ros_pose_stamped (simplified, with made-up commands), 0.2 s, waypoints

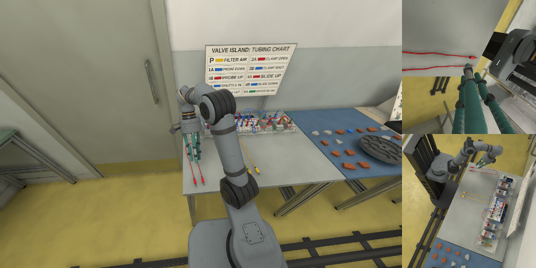R 412 155 94, -52 -9 -85, -28 -92 27, 28. Base. Head -5 44. Camera 22 162 635, 72 -6 -69, -9 -100 0
pose: {position: {x: 0.4120, y: 0.1546, z: 0.0936}, orientation: {x: 0.946, y: -0.176, z: -0.256, w: 0.095}}
gripper: {position: 0.0276}
base: {forward: 0.0000, left: 0.0000, turn_left: 0.000}
head: {pan: -0.086, tilt: 0.767}

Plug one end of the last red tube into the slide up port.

pose: {position: {x: 0.3987, y: 0.1768, z: 0.0816}, orientation: {x: 0.940, y: -0.172, z: -0.277, w: 0.100}}
gripper: {position: 0.0269}
base: {forward: 0.0000, left: -0.0007, turn_left: 0.000}
